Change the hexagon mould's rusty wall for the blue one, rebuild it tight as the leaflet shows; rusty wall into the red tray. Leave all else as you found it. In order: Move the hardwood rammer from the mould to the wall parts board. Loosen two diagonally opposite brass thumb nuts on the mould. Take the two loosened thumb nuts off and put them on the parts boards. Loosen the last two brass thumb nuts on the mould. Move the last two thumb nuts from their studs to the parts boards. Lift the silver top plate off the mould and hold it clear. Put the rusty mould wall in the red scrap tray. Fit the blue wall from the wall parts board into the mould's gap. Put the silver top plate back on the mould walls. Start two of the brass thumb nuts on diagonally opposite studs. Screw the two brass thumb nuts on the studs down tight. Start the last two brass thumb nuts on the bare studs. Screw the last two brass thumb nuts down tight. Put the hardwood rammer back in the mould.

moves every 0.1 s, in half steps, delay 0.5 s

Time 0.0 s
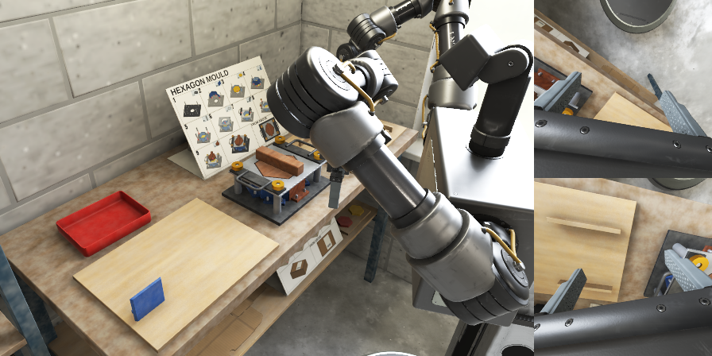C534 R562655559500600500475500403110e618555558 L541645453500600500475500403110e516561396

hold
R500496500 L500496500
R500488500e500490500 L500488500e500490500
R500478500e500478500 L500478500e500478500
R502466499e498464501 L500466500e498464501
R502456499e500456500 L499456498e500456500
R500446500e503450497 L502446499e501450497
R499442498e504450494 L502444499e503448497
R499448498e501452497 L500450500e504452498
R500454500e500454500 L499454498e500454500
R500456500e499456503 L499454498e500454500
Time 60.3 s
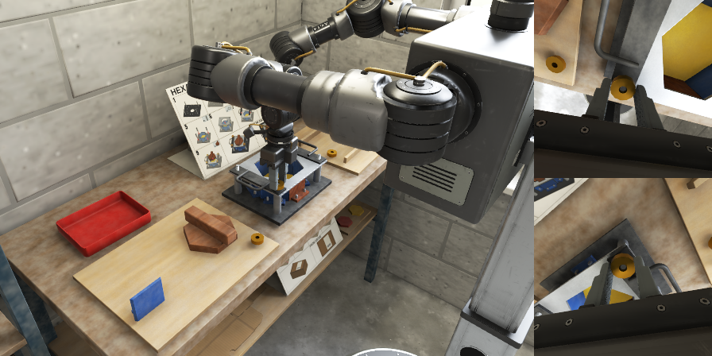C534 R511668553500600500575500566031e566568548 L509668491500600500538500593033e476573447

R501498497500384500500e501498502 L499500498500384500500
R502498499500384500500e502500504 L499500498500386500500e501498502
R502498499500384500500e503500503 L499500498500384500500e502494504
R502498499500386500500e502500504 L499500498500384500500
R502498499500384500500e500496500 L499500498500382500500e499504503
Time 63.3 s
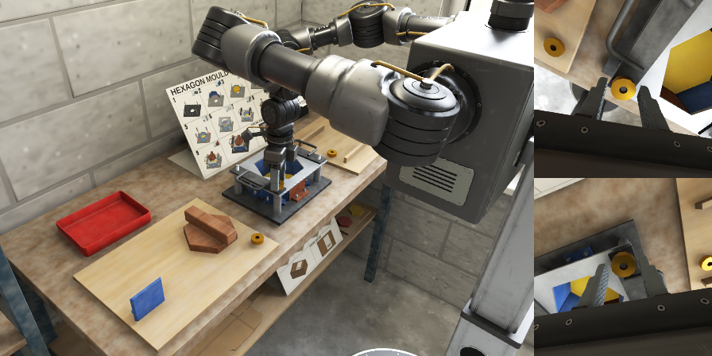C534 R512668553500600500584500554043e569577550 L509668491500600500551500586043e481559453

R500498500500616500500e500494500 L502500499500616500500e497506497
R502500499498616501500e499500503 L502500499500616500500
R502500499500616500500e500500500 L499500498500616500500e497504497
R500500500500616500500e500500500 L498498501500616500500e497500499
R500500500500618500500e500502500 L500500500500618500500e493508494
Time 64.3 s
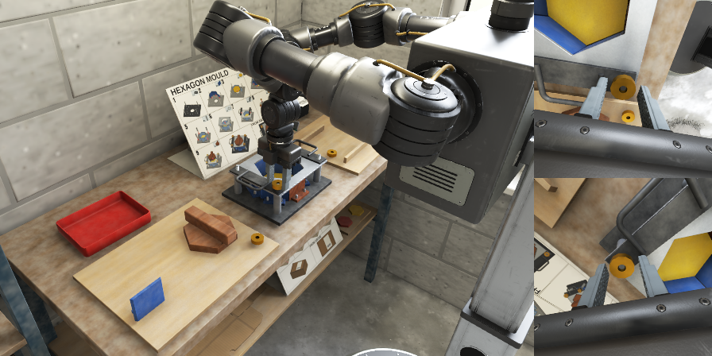C534 R512668553499600500517500401043e569576550 L509668491500600500559500419043e482558453

R500500500500610500500 L498500501500610500500
R500500500500572500500 L500500500500570500500
L500498500500530500500
R500498500500506500500
R500500500500500500460 L502500499500500500460
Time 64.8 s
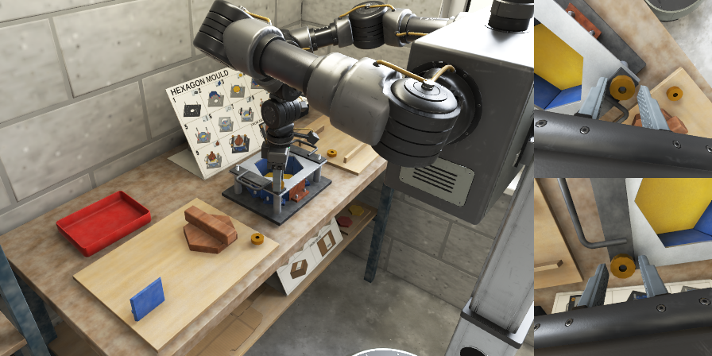C534 R512668553500600500427500431043e569579550 L509668491500600501465500406043e482556454

R500500500500500500460 L500500500500500500460
R500500500500500500460 L500500500500500500460
R500500500500500500463 L500500500500500500460
hold
hold
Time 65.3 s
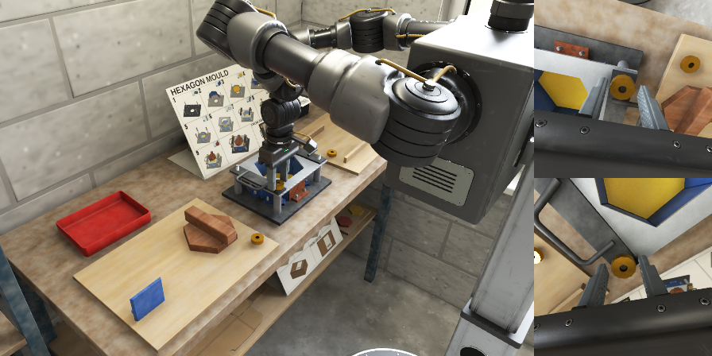C534 R512668553500600500409500458043e569581550 L509668491500600501438500422043e484555455

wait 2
R500500500500456500500e500484500 L499500498500456500500
R500498500500412500500 L499500498500412500500
R500498500500384500500 L499500498500384500500
R500498500500384500500 L499500498500382500500
R500498500500384500500 L499500498500384500500
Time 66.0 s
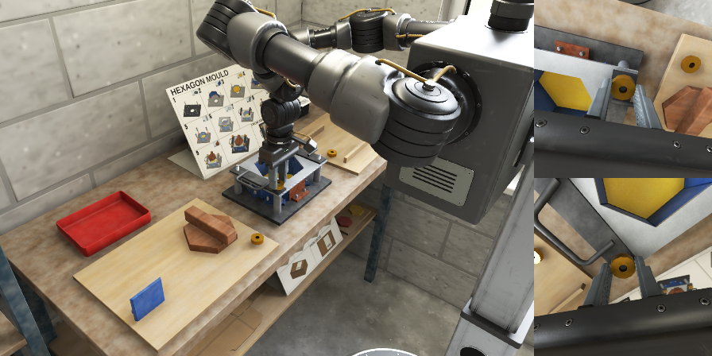C534 R512668553500600500409500458033e569581550 L509668491500600501437501422031e484555455

R499498498501384502500e494470500 L499500498500384500500
R499498498501384502500 L499500498500384500500
R499498498500384500500 L500500500500382500500
R499498498502384499500 L500500500500384500500
R499498498502384499500 L500500500500384500500
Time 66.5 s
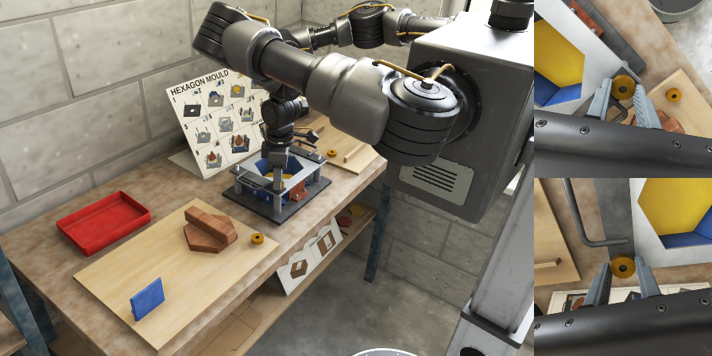C534 R512668553500600500463500407033e568576550 L509668491500600501509501400031e480560452

R499498498500384500500e494486496 L500500500500384500500
R498498496500384500500 L500500500500384500500e494520491
R500498496500384500500e499496498 L500500500500384500500
R500498496500382500500e500502500 L500500500500382500500
R500498496500384500500e503506501 L500500500500384500500
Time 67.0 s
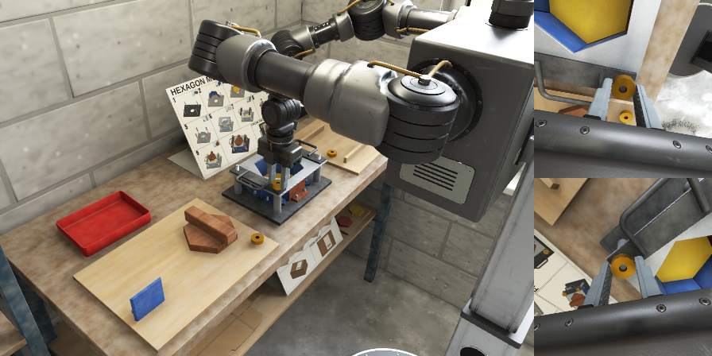C534 R512668554500600500558500418033e567569549 L509668491499600500588501452031e478567450

R500498496500382500500e500504500 L499500498500382500500
R500498496500384500500 L499500498500384500500e499504498
R500498496500384500500e498496501 L499500498500384500500
R503498497500384500500e503502503 L499500498500384500500e498500501
R503498497499384498500e502508504 L499500498500384500500e499496498
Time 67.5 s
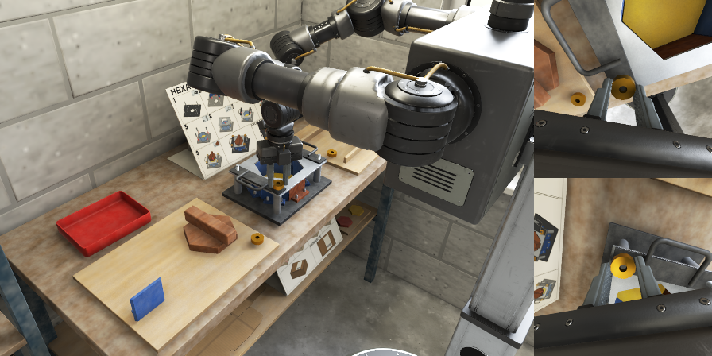C534 R512668554500600500600500503033e566568548 L509668491500600499588500547031e477572448

R503498497499384498500 L499500498500384500500
R503498497499384498500e497498499 L499500498500384500500e498506496
R503498497499384498500e500500500 L499500498501384502500e503494501
R504498498499386498500e501506502 L499500498501384502500
R504498498500384500500e501500502 L499500498500382500500e499496503
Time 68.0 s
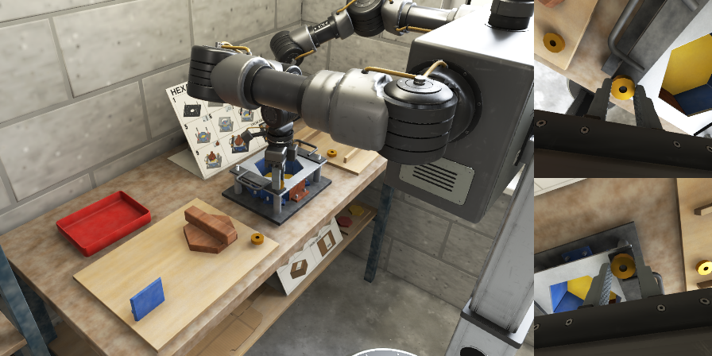C534 R511668554500600500552500585033e566568548 L509668491500600500509500600031e476573447

R504498498500384500500e501498502 L499500498500384500500e499496503
R502498499499384498500e498500496 L499500498500386500500
R502498499502384499500 L499500498500384500500e501504502
R502498499502384499500 L499500498500382500500e502498504
R502498499500390500510 L499500498500390500512
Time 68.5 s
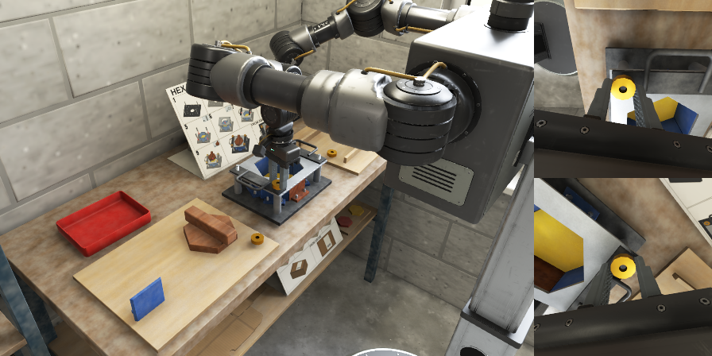C534 R511668553500600500458500591033e566568548 L509667491500600500422500562031e476573447

R502498499500428500500 L499500498500428500500
R500498500500468500500
L500500500500494500500
R501500502502508499500 L502500499500506500500
R501500502502546499500 L502500499500544500500
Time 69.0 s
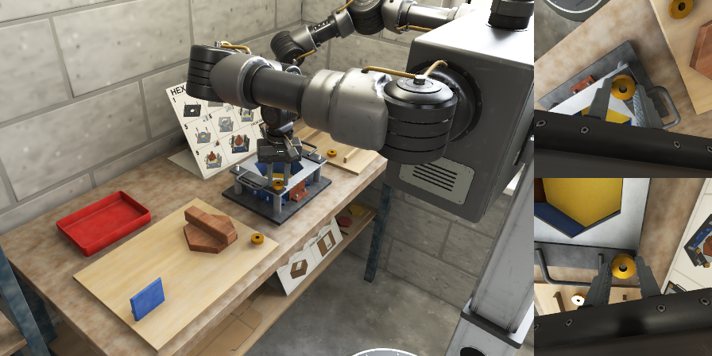C534 R512668553500600500401500515033e566565547 L509667491500600501405500470031e476573447

R500500500500586500500 L502498499500586500500e505478511
R500500500498610501500 L500498500500610500500
R501500502500614500500 L501500502500614500500
R500500500500616500500 L501500502500616500500
R501500497500616500500 L500500500500618500500e506474510
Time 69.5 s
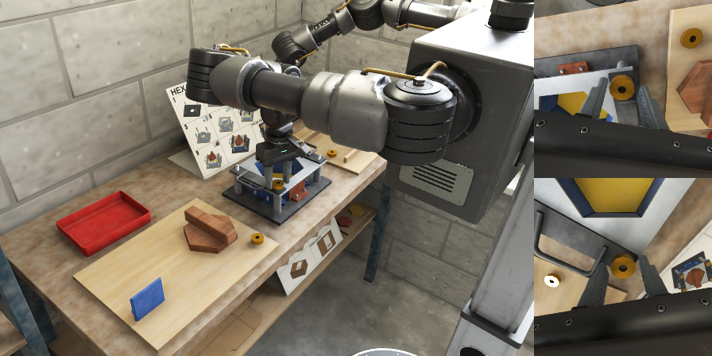C534 R512667553500600501400500496043e565564547 L509668491500600500412500452043e476574447

R502500499500616500500 L499498498500616500500
R500500500500616500500 L499498498500616500500
R502502499500616500500 L500500500500616500500e508474510
R500500500500614500500e505514502 L501500502500616500500
R500500500500614500500 L500500500500614500500
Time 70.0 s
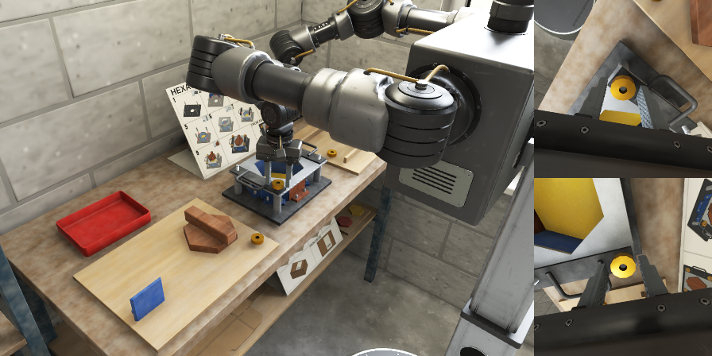C534 R512667553500600500437500578043e567571549 L509668491500600500409500542043e477568449

R500498500500616500500e498504501 L502500499500616500500
R500498500500618500500e498498501 L499500498500616500500
R499500498500616500500e496494500 L500498500502616499500
R502500499500616500500 L500498500502618499500e506486504
R500500500500616500500e503502501 L502498499500618500500
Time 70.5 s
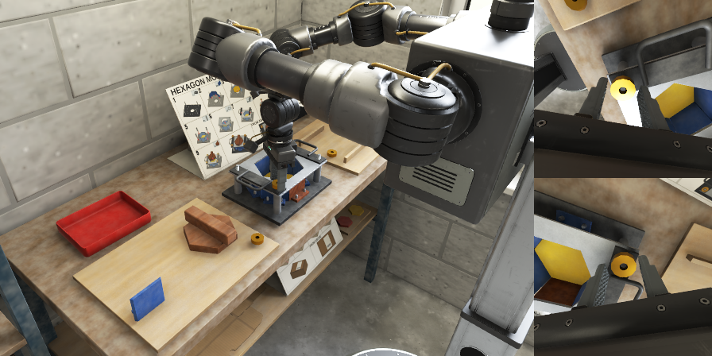C534 R512668553500600500529500596043e568576550 L509668491500600499484501599043e480562451

R500500500500616500500e500498500 L502500499500616500500e503496503
R499500498500616500500e497496499 L500500500500616500500e497504497
R502500499500618500500e501498502 L498500501500616500500
R500500500500618500500e500500500 L499500498500616500500e496506495
R500498500500618500500e500502500 L500500500500618500500
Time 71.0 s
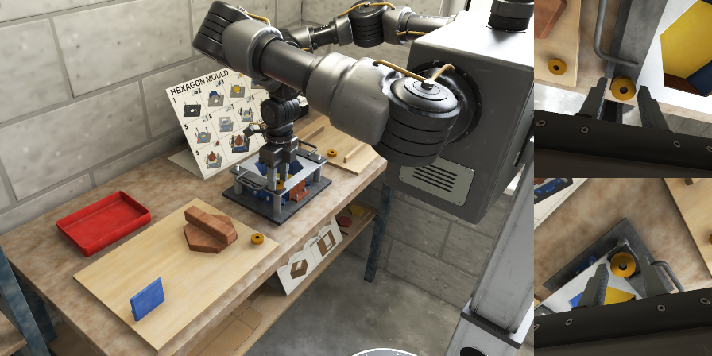C534 R512667553500600500596500528043e569576550 L509667491500600500574500567043e482557453

R500500500500618500500e500502500 L500500500500618500500e495508498
R500500500500616500500e497498499 L500500500500616500500
R500500500500614500500 L502500499500614500500e497504497
R500498500498616501500e501500502 L500500500500616500500
R502500499498616501500e501498502 L500500500500616500500e499500498
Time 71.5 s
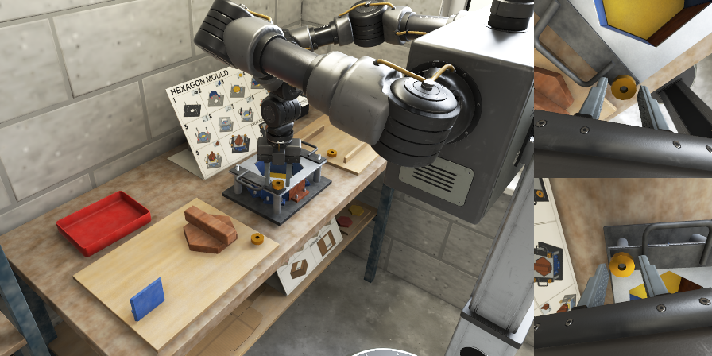C534 R512667553499600500576500435043e569576550 L509667491500600500597500476043e482558453

R500500500500614500500e500494500 L500500500500616500500e496504500
R502500499500616500500 L502500499499616498500
R500498500500618500500e500512500 L500500500499616498500
R502500499500610500500 L500500500500608500500
R500500500500570500500 L500498500500572500500
